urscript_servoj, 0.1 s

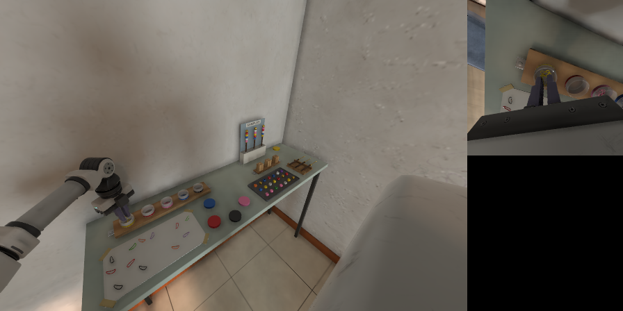R joints -46 95 86 86 85 94 107, 808 24 51, 0 -1 -100, 54 -84 0, 9. Torso joints 538. Base. Camera 241 -56 552, 67 -54 -51, -62 -78 0
servoj([-0.8019, 1.6495, 1.5065, 1.5094, 1.4873, 1.6380, 1.8623])
rq_move(235)
set_torso([0.538])
set_base([0.000, 0.000, 0.0000])

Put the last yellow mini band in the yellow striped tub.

servoj([-0.8036, 1.6332, 1.5276, 1.5205, 1.5105, 1.6160, 1.8559])
rq_move(241)
